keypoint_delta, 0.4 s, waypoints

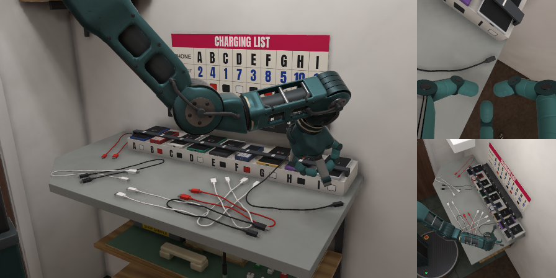R 259 386 825, 38 90 23, 81 -20 -55, 24, tips 0 -21 136, 17 10 137, -17 10 137. Base. Camera 491, -1 33 95, 100 3 0

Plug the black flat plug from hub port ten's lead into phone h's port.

R510500494515493504509491512t500501500i499499500m500500500 B500500500
